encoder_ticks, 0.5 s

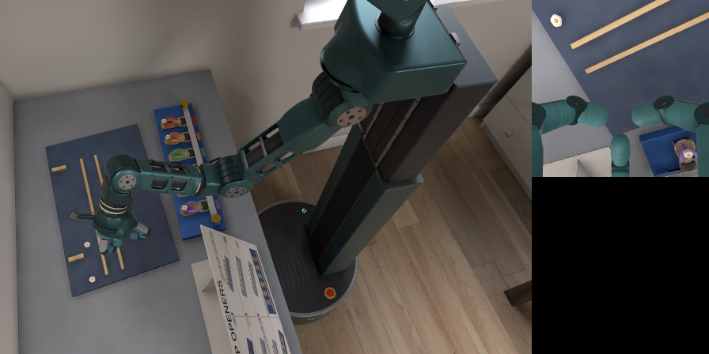R joints -1 36 85 26 -90 145, 597 55 119, -1 0 -100, -72 -69 1, 26, tips 0 -22 137, 18 11 136, -18 10 137. Torso joints 669. Base. Camera 419 488 1135, -19 -46 -87, -97 24 9
2040,2452,3020,2343,1021,3693,26,0,-22,137,18,11,136,-18,10,137,669,0,0,2048

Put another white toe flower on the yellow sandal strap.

1964,2664,2607,2223,1294,3828,26,0,-22,137,18,11,137,-18,11,137,669,0,0,2048
